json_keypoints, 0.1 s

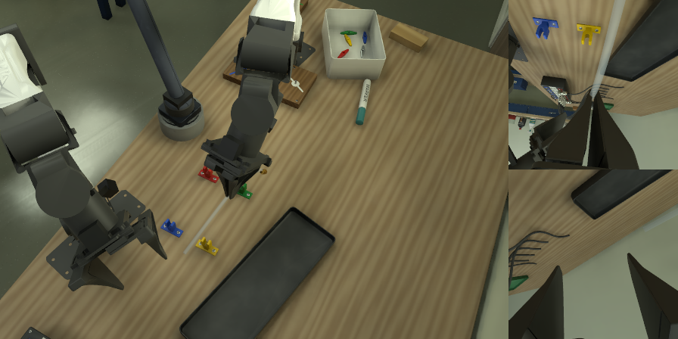R 243 -320 161, 75 -6 -66, 30 92 25, 75. L 258 -126 148, 6 -65 -76, 100 9 0, 4. Camera 518 -417 827, -32 43 -84, 78 63 3
{"right": {"points": [153.3, -312.6, 240.0, 228.8, -364.0, 148.7, 257.5, -276.7, 172.8]}, "left": {"points": [250.9, -48.6, 238.6, 270.4, -125.4, 147.6, 246.1, -127.5, 147.5]}}

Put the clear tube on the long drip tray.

{"left": {"points": [301.8, -52.9, 230.0, 314.5, -130.8, 139.0, 294.5, -131.4, 138.9]}}
